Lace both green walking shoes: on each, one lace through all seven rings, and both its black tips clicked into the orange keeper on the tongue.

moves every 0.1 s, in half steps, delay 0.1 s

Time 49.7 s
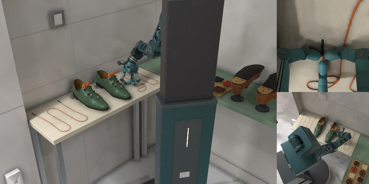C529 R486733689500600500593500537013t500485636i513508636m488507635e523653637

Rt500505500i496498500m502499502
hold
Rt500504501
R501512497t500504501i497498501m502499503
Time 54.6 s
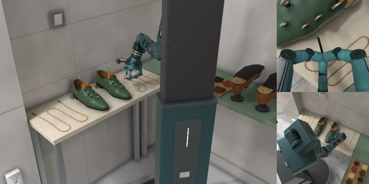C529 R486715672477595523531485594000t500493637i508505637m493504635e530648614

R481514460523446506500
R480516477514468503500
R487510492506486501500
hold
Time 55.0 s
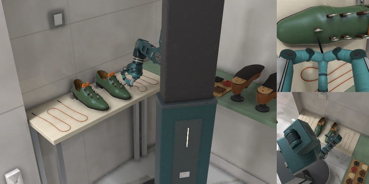C529 R483718663463589526494469595000t500493637i508505637m493504635e532651606

R500500500
R500500500
hold
hold
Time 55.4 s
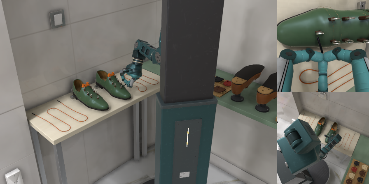C529 R482718663462589526492469595000t500493637i508505637m493504635e532651606

R497502499499504510500
R493506497499506520500
R491506494499504517500
R491504489499502510500
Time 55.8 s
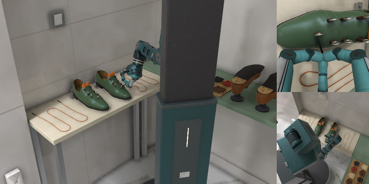C529 R481719663457586526496469595000t500493637i508505637m493504635e533651605

R486502485
R483502480
R481500481
R485500484
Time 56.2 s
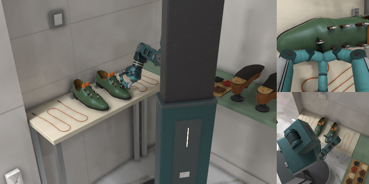C529 R478719660453584527498469595000t500493637i508505637m493504635e533651603

R491500489
hold
hold
hold
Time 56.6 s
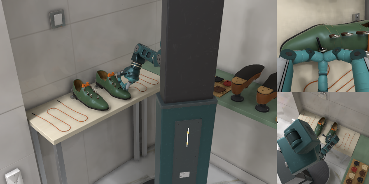C529 R476720657454585526498469595000t500493637i508505637m493504635e533651602

hold
hold
hold
R501500502t500506496i492495494m505497496
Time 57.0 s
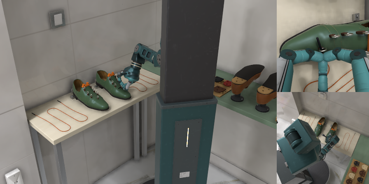C529 R476720657453584526498469595000t500493637i508505637m493504635e533651602

Rt500501497i497498496m501499498
R501500502t500494499i503502499m496502501
R503498501t500492500i505503500m494503502
R508490497
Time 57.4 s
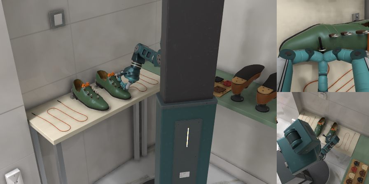C529 R476720658453584526498469595002t500491636i508505635m492504634e533651602

R513480494
R516474492
R515474493
R509484496
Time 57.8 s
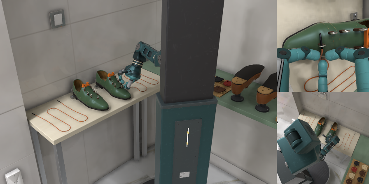C529 R479716657453584526498469595013t500485636i513507636m488507637e535652600

R504494500
hold
hold
hold
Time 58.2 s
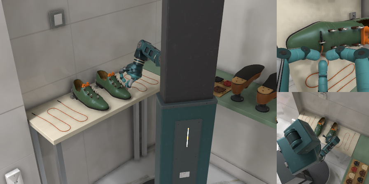C529 R480714656453584526498469595013t500485636i513507637m487507637e535652599

hold
hold
R499500498500502500500
R494498494496514500500t500499500i501501500m499501500
